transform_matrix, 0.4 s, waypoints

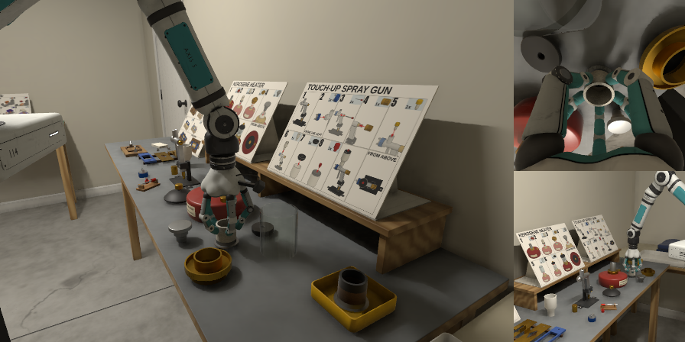R 533 40 51, 0 0 -100, -99 16 0, 43, tips 0 -29 146, 27 -8 146, 17 23 146, -18 25 147, -28 -10 146. Camera 454 -646 402, 22 93 -30, 97 -23 -1
matrix: -0.156 -0.988 -0.001 0.533 -0.988 0.156 0.000 0.040 0.000 0.001 -1.000 0.051; gripper: 0.043; thumb: 0.000 -0.029 0.146; index: 0.027 -0.008 0.146; middle: 0.017 0.023 0.146; ring: -0.018 0.025 0.147; little: -0.028 -0.010 0.146

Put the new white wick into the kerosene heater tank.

matrix: -0.067 -0.998 0.002 0.534 -0.998 0.067 -0.001 0.069 0.001 -0.002 -1.000 0.131; gripper: 0.028; thumb: 0.000 -0.018 0.141; index: 0.009 -0.003 0.138; middle: 0.006 0.009 0.138; ring: -0.006 0.007 0.138; little: -0.011 -0.002 0.138
